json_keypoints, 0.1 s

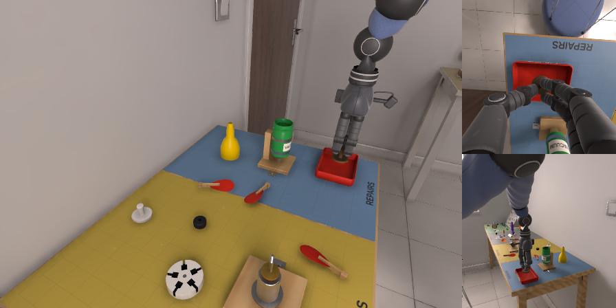R 504 -289 74, 1 -1 -100, 4 100 -1, 2, tips 0 -13 177, 15 11 178, -15 14 178. Base. Camera 536 401 436, 34 -77 -54, -91 -41 1
{"arm": {"points": [503.4, -288.0, 193.6, 503.7, -299.8, 73.6, 504.5, -277.6, 73.5], "thumb": [0.0, -12.6, 176.6], "index": [15.2, 10.6, 178.1], "middle": [-15.2, 13.8, 177.8]}, "base": [0.0, 0.0, 0.000]}

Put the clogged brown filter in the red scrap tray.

{"arm": {"points": [502.9, -287.7, 175.0, 503.4, -298.3, 55.1, 504.2, -278.3, 55.0], "thumb": [0.0, -10.5, 175.9], "index": [15.2, 9.7, 177.5], "middle": [-15.2, 12.4, 177.6]}, "base": [0.0, 0.0, -0.001]}
